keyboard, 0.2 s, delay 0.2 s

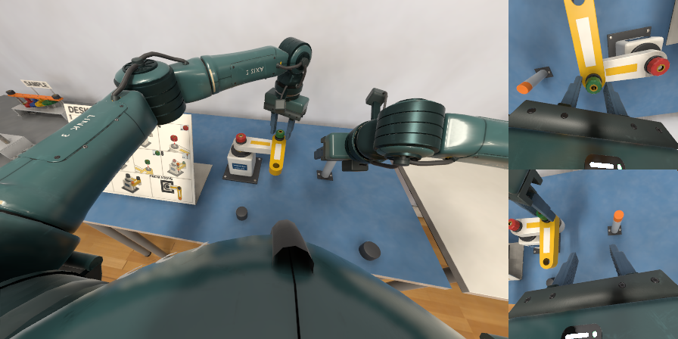R 193 295 302, 1 79 61, 100 0 -2, 59. L 84 331 440, -2 100 1, -84 -2 54, 41. Base. Head 9 49. Camera 533, 0 76 65, 100 0 0

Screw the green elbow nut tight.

L> w1 q23 x4
